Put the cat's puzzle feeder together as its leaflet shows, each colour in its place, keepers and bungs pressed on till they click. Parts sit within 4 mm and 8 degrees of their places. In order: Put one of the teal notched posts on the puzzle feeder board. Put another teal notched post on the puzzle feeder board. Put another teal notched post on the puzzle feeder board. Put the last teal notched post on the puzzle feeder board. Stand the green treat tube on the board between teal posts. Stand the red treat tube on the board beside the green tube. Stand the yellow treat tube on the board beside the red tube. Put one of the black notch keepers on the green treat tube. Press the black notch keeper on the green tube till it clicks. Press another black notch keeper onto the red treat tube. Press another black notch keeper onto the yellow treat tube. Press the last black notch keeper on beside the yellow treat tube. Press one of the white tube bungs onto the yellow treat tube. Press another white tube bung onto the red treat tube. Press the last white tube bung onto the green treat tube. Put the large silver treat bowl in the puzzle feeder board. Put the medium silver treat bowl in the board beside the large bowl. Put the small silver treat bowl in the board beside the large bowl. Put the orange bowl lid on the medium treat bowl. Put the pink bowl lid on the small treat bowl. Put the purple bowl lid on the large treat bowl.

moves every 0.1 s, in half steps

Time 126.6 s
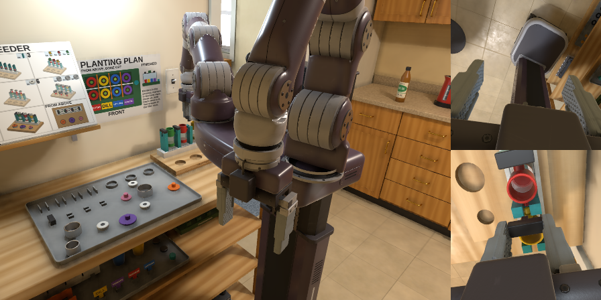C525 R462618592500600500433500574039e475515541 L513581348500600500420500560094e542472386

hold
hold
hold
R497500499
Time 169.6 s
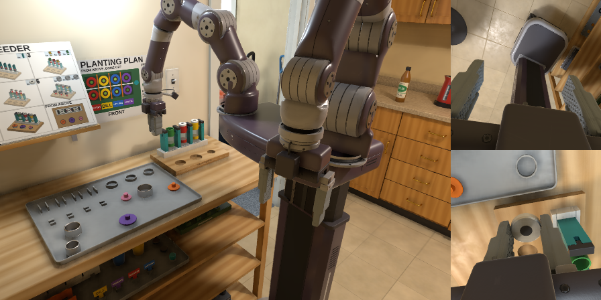C525 R434616541500600499432501574034e464499523 L532581365500600500420500560094e561473403

R529498608
R529498608
R529498606
R526500588
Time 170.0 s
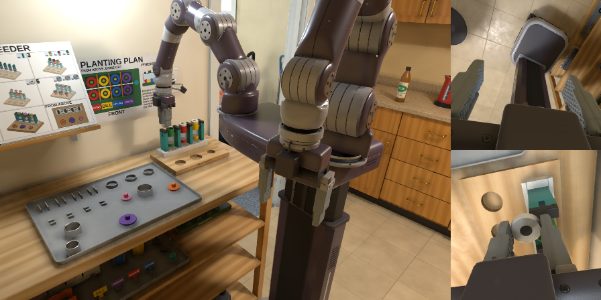C525 R440615566500600498433501574034e469503535 L532581365500600500420500560094e561473403

R518498563
R510498533
hold
R502498499
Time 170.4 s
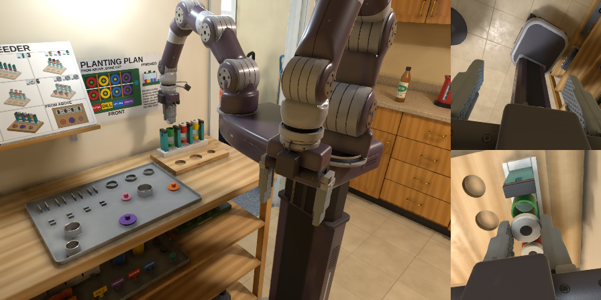C525 R442616575500600499433500574034e471506539 L532581365500600500420500560094e561473403

hold
hold
hold
R501498497
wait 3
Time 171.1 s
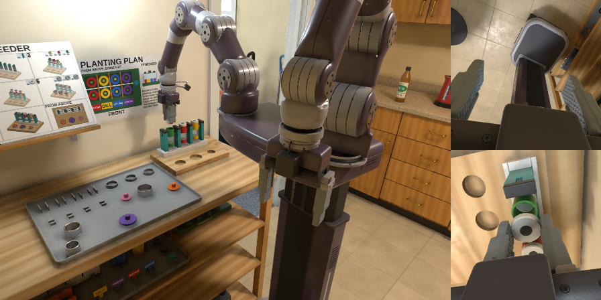C525 R442616575500600500433500574034e471506539 L532581365500600500420500560094e561473403

R500512496
R500526496502498499500
R500530496
R501524497
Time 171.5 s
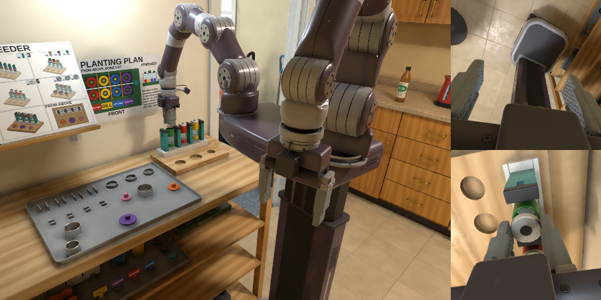C525 R442620574501600500432501573034e470509540 L532581365500600500420500560094e561473403

R501520497
R502516499
R502508499
hold
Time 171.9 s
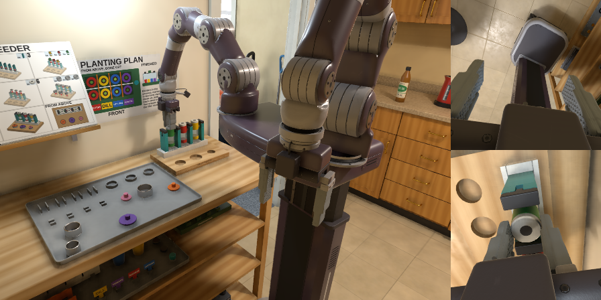C525 R442623574500600500432500573034e469511541 L532581365500600500420500560094e561473403

hold
R503500496500500500514
R502496495
R500480487
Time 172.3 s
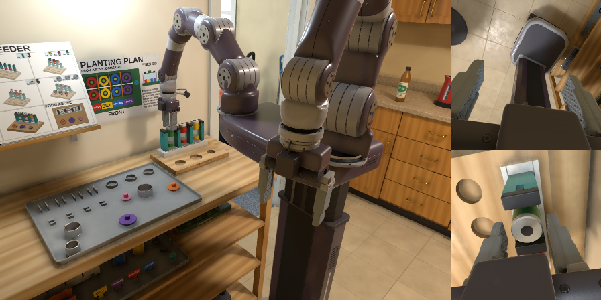C525 R442623574500600500432500573048e469511541 L532581365500600500420500560094e561473403

R499464471
R494472438
R488488408
R484498392e474470453 Le500502500
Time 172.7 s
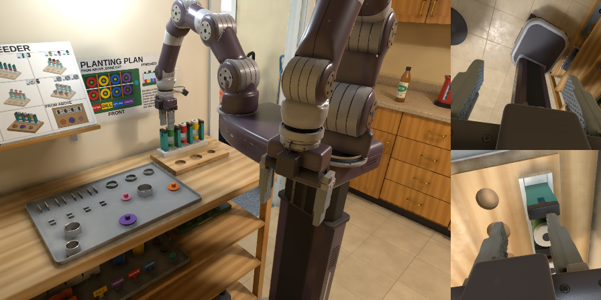C525 R441619562500600501432499573048e468504534 L532581365500600500420500560094e561473403

R485500389498500501522
R484500387
R486500386
R487502388
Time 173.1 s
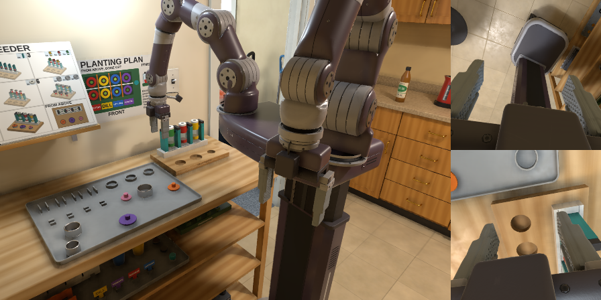C525 R437619539500600501432499573070e463499522 L532581365500600500420501560094e561473404

R486506386
R486520391
R486536395
R488556405
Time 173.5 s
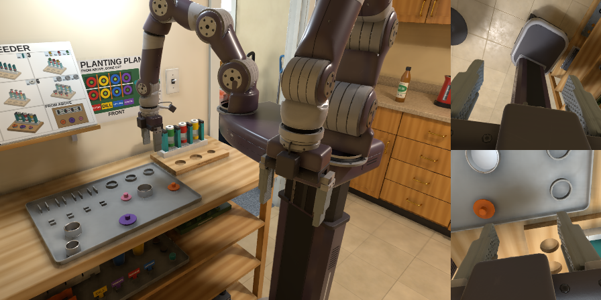C525 R434623517500600501432499573070e456500508 L532581365500600500420500560094e561473404

R489572416
R489582425
R491584433
R495570449
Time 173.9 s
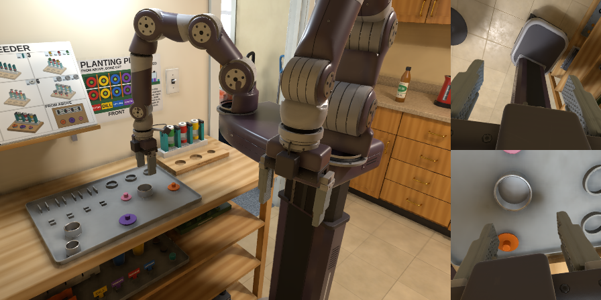C525 R432640501500600501432500573070e446514498 L532581365500600500420500560094e561473404

R496552462
R500528478
hold
hold
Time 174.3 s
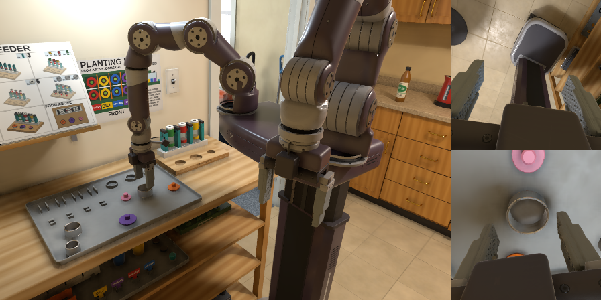C525 R431647496500600500432500573070e443521495 L532581365500600500420500560094e561473404

hold
hold
hold
R501514502500502500500
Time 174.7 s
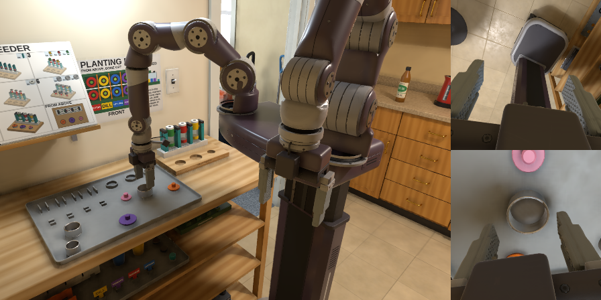C525 R431647496500600500432500573070e443521495 L532581365500600500420500560094e561473404

R499530503
R499534503
R499528503500500500500
R500518500
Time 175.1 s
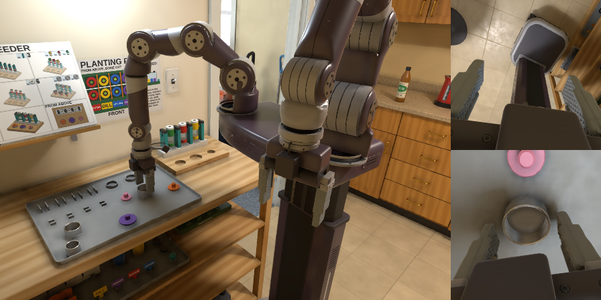C525 R431654496500600500432500574070e441527495 L532581365500600500420500560094e561473404

R502508499
hold
hold
R503498501500500500460
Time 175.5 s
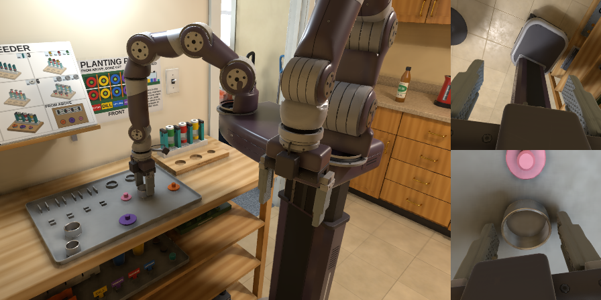C525 R431655496500600500432500574070e441529495 L532581365500600500420500560094e561473404

R503498501500500500460
R502498499500500500460
R502498499500500500490
R503494501500500500490
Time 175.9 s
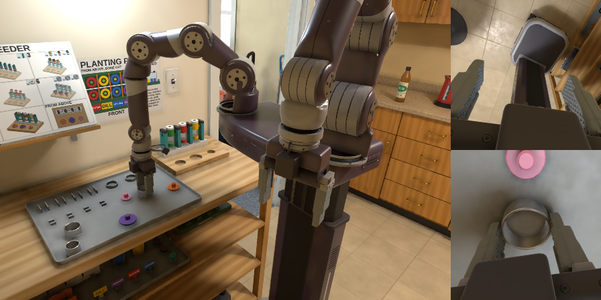C525 R431655496500600500432500574054e441529495 L532581365500600500420500560094e561473404

R506480508500500500490
R513464518
R529460546
R546466575
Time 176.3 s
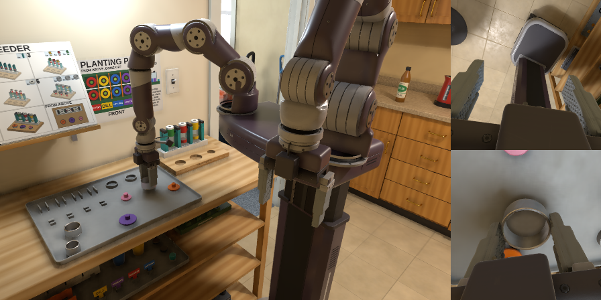C525 R435648503500600500432500574054e443523500 L532581365500600500420500560094e561473404

R557472592
R558476598
R559484600
R558488603
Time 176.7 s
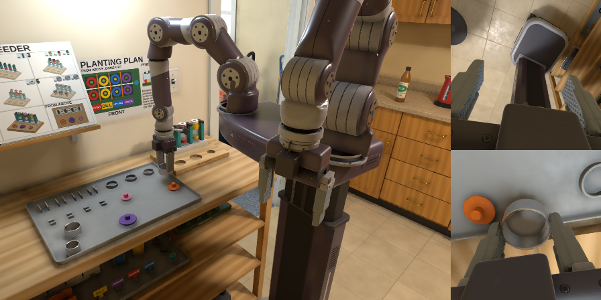C525 R448645523500600499432500574054e452518518 L532581365500600500420500560094e561473403

R558492603
R558494603
R558496603
R557496601
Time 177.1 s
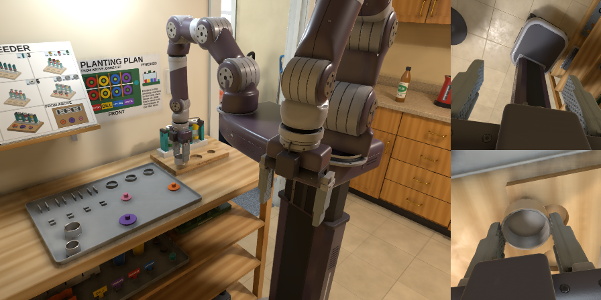C525 R460644544500600499432501574054e464517537 L532581365500600500420500560094e561473403

R549496589
R541496578
R537496569504500498500
R530496556
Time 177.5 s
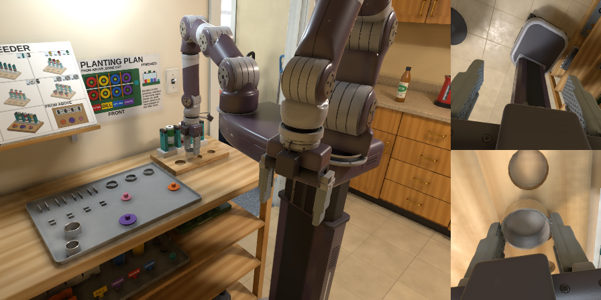C525 R469644559500600500432500574054e473517551 L532581365500600500420500560094e561473403

R524496544
R521498537
R512498525
hold
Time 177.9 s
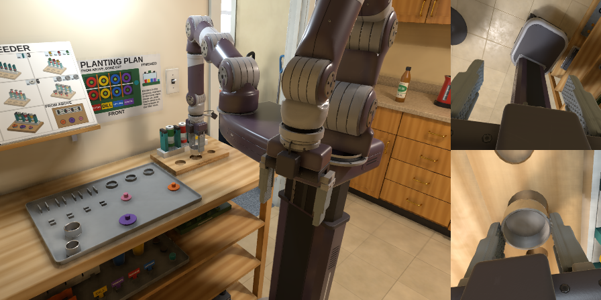C525 R472644566501600501432500574054e477518555 L532581365500600500420500560094e561473403

hold
hold
R499514498496500502500
R497530499
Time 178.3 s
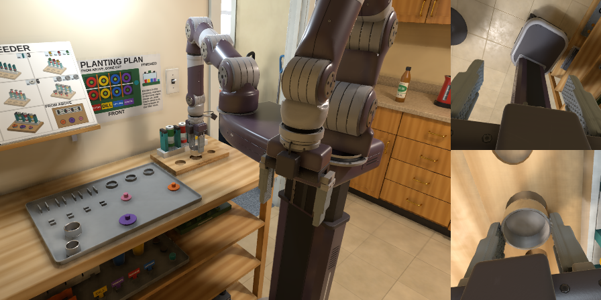C525 R472646566501600500432500574054e477519555 L532581365500600500420500560094e561473403

R498532501495500503500
R500524500
hold
R501502497
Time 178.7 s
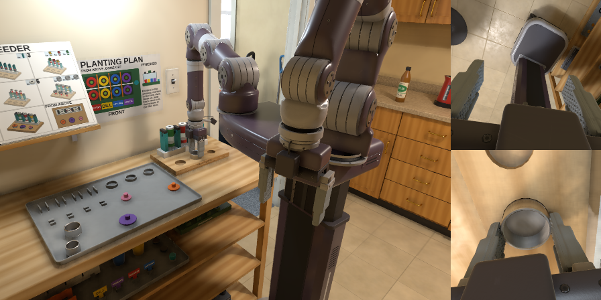C525 R472651566501600499432501574054e476524557 L532581365500600500420500560094e561473404

hold
hold
hold
R500504500
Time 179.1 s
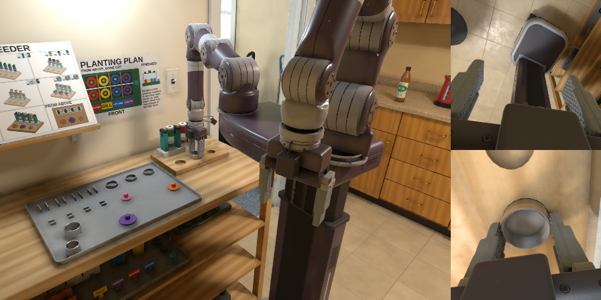C525 R472651566500600498432501574054e477525557 L532581365500600500420500560094e561473403

R500510500
R501508497501500502500
R503504496501500502514
R501502497
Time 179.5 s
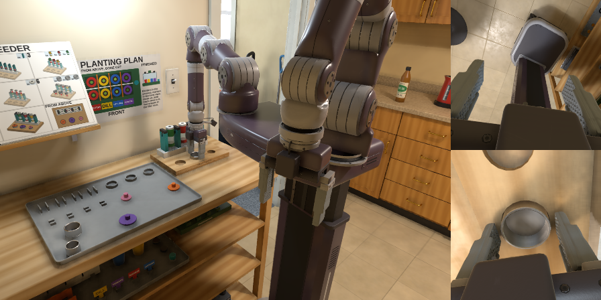C525 R472653566500600498432501574066e477526558 L532581365500600500420500560094e561473404

R501500497
hold
R501494497
R498476492
